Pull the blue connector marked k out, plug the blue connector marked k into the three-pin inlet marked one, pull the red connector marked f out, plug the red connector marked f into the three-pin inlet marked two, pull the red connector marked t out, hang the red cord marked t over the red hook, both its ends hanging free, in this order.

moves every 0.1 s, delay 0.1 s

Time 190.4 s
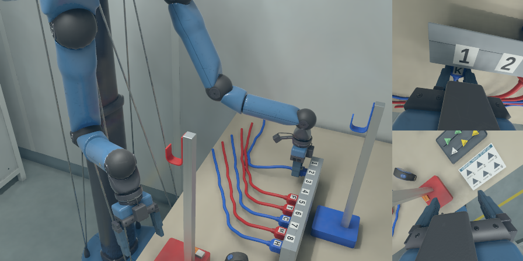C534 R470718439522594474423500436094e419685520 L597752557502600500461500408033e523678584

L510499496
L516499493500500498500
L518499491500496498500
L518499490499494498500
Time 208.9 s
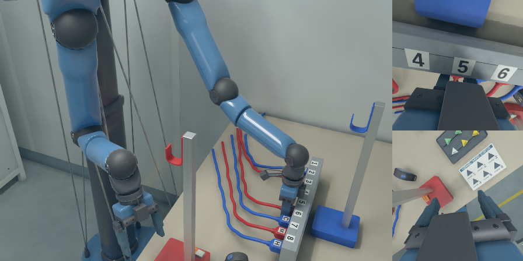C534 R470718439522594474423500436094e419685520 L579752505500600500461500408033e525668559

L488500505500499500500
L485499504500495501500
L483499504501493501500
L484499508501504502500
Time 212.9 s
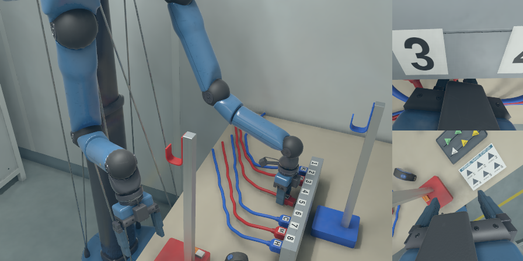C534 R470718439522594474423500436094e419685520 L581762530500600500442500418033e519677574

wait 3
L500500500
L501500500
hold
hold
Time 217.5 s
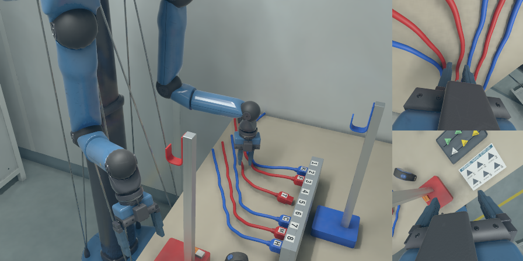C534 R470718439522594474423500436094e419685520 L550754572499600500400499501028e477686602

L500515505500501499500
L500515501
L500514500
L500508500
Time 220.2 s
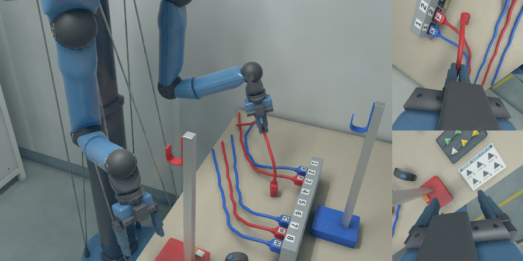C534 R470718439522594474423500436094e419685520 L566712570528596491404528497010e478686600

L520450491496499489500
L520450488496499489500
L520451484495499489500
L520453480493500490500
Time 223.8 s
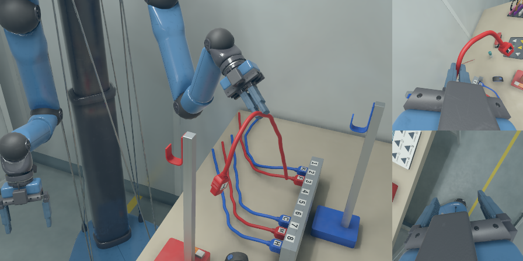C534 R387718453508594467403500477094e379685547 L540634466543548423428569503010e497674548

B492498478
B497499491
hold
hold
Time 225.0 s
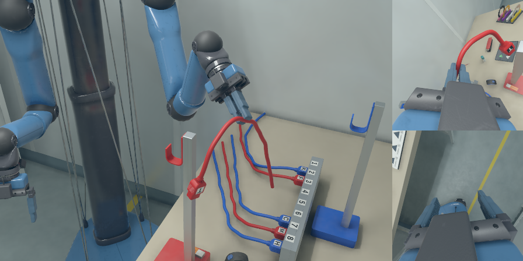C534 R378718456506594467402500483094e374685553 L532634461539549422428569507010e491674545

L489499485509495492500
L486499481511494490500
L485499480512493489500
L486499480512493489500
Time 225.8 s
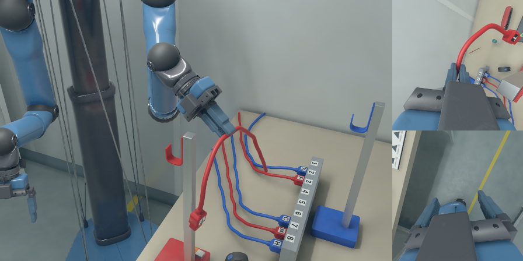C534 R378718456506594466402500483094e374685553 L521634445567555451448583521010e478664526

L485497481512493489500
L486498482511494490500
L489498486509495492500
L493498490506496495500
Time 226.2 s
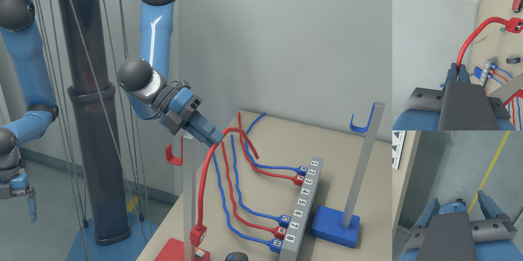C534 R378718456506594467402500483094e374685553 L515633436580551468458585532010e471656517

L496498496503499497500
L499499500501500499500
hold
hold
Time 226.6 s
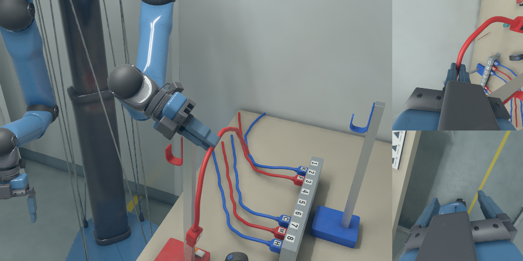C534 R378718456506594467402500483094e374685553 L514633434582549472461585534010e468652515

hold
hold
hold
hold
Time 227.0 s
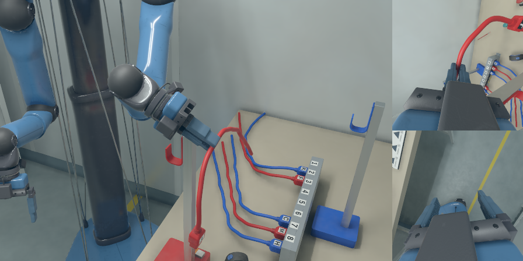C534 R378718456506594467402500483094e374685553 L514633434582549472461585534010e468652514

hold
hold
hold
hold
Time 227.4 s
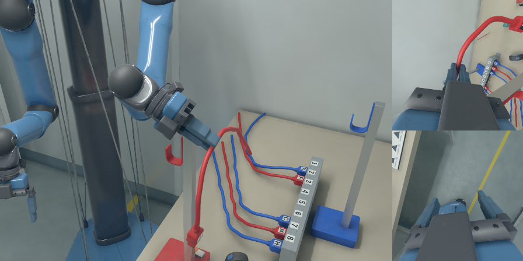C534 R378718456506594467402500483094e374685553 L514633434582549472461585534010e468652514

hold
hold
hold
hold
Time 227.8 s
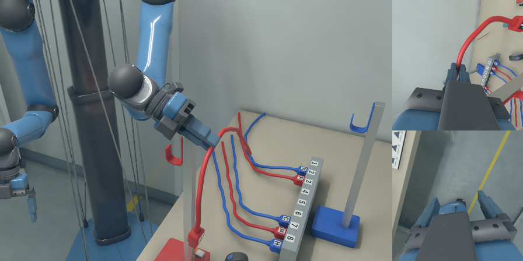C534 R378718456506594467402500483094e374685553 L514633434582549472461585534010e468652514

hold
hold
hold
hold
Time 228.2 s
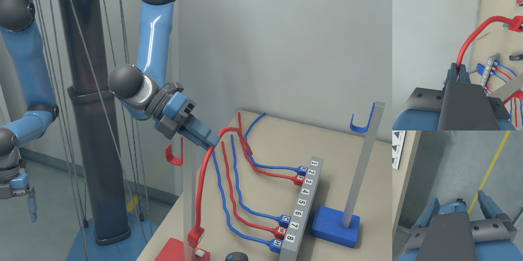C534 R378718456506594467402500483094e374685553 L514633434582549472461585534010e468652514

hold
hold
hold
hold
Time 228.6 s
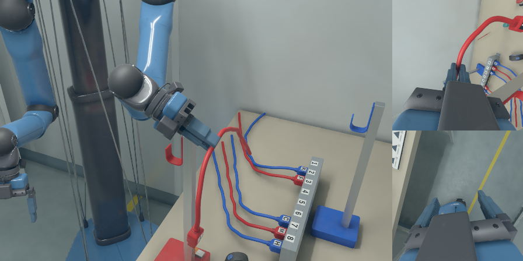C534 R378718456506594467402500483094e374685553 L514633434582549472461585534010e468652514

hold
hold
hold
hold
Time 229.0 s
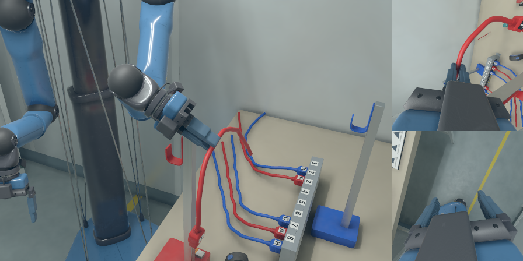C534 R378718456506594467402500483094e374685553 L514633434582549472461585534010e468652514

hold
hold
hold
L490499505
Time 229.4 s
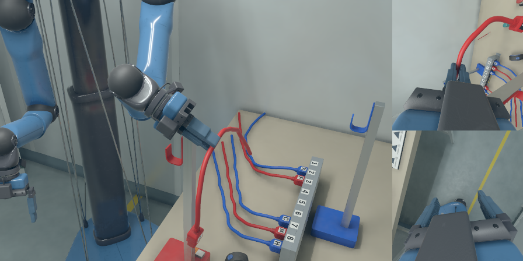C534 R378718456506594467402500483094e374685553 L514633434582549472461585534010e468652514

L479499510
L473499513
L472499514
L472499513
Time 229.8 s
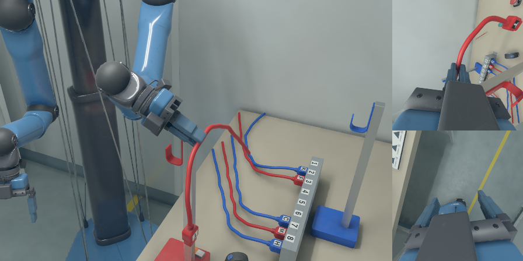C534 R378718456506594467402500483094e374685553 L505633439582549472461585534010e464654516

L471499513
L472499513
L473500513
L478506511
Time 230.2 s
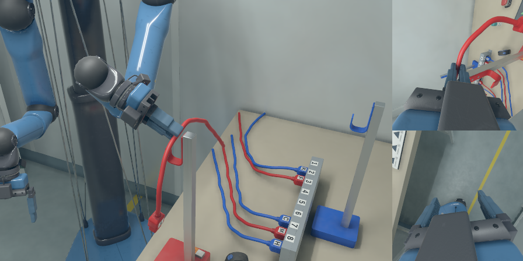C534 R378718456506594467402500483094e374685553 L492633444582549472461585534010e458656519

L484512508
L491517505
L498519502
L501520500
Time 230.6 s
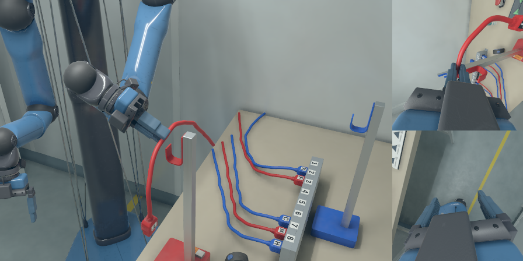C534 R378718456506594467402500483094e374685553 L486639447582549472461585534010e454659523

L502520499
L501520499
L500520500
L500520500
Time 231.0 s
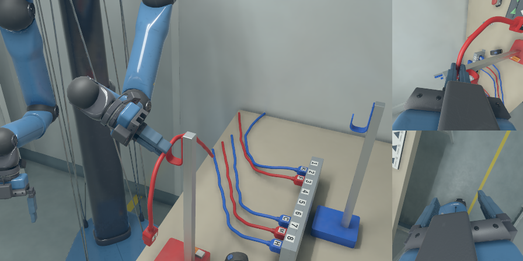C534 R378718456506594467402500483094e374685553 L487648447582549472461585534010e456663527

L501520500
L501520500
L501519500
L501518500
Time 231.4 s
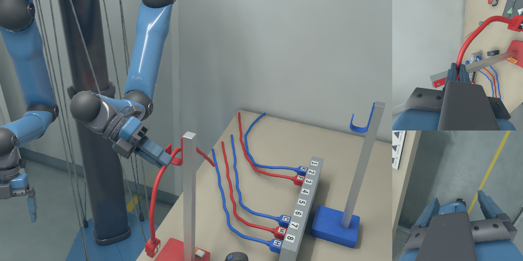C534 R378718456506594467402500483094e374685553 L487657446582549472461585534010e457666530

L501517501
L500510500
hold
hold
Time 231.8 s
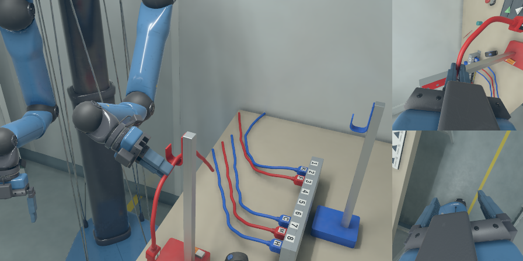C534 R378718456506594467402500483094e374685553 L487663446582549472461585534010e458668533

hold
hold
hold
hold
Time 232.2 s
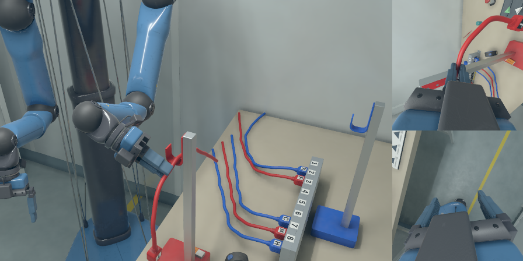C534 R378718456506594467402500483094e374685553 L487663446582549472461585534010e458668533

hold
hold
hold
L500500500500500500530
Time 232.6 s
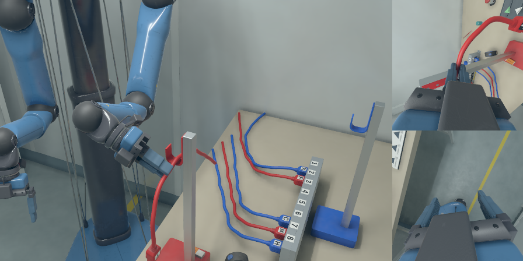C534 R378718456506594467402500483094e374685553 L487663447582549472461585534010e458668533

hold
hold
hold
hold
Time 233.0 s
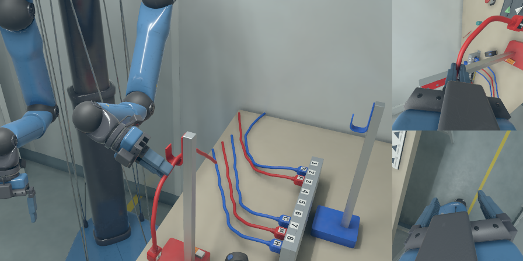C534 R378718456506594467402500483094e374685553 L487663446582549472461585534016e458668533

hold
hold
hold
hold
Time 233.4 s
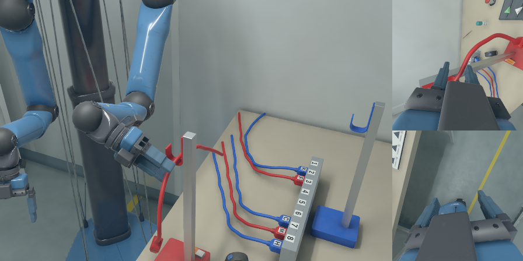C534 R378718456506594467402500483094e374685553 L487663446582549472461585534040e458668533

hold
L490494503
L480489506
L471485507
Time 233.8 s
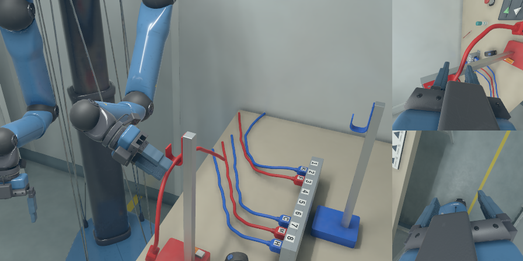C534 R378718456506594467402500483094e374685553 L484661447582549472461585534040e457668533

L467482508
L465482508
L467483508
L473485507
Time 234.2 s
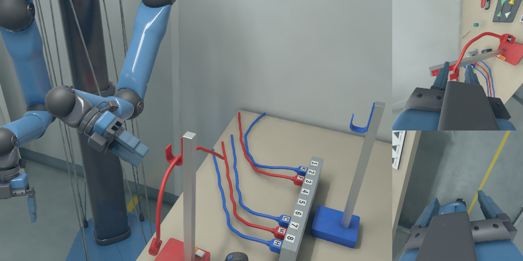C534 R378718456506594467402500483094e374685553 L470654451582549472461585534040e450665531

L480489505
L490494503
hold
L500500500
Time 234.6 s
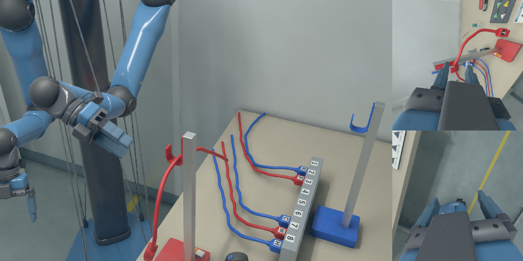C534 R378718456506594467402500483094e374685553 L462650453582549472461585534040e444662530

hold
hold
hold
hold
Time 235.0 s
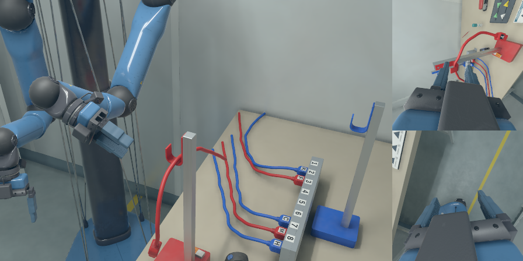C534 R378718456506594467402500483094e374685553 L462650452582549472461585534040e444662530

hold
hold
hold
hold
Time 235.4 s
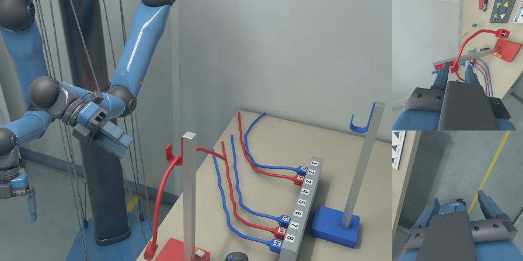C534 R378718456506594467402500483094e374685553 L462650452582549472461585534040e444662530

hold
hold
hold
hold
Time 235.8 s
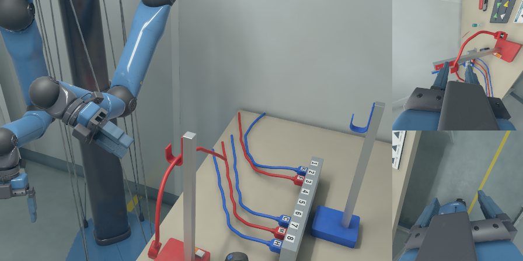C534 R378718456506594467402500483094e374685553 L462650452582549472461585534040e444662530

hold
hold
hold
hold
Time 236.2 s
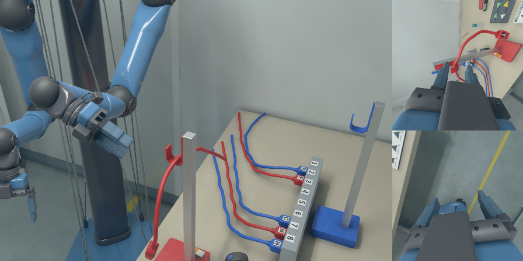C534 R378718456506594467402500483094e374685553 L462650452582549472461585534040e444662530

hold
hold
hold
hold
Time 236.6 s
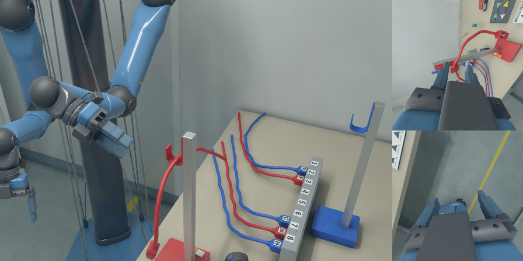C534 R378718456506594467402500483094e374685553 L462650452582549472461585534040e444662530

hold
hold
hold
hold
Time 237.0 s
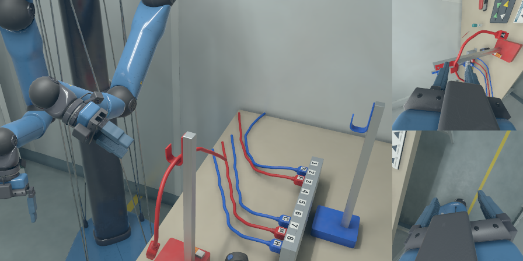C534 R378718456506594467402500483094e374685553 L462650452582549472461585534040e444662530

hold
hold
hold
hold
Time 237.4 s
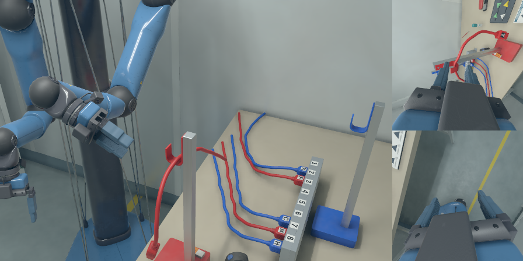C534 R378718456506594467402500483094e374685553 L462650452582549472461585534040e444662530

done
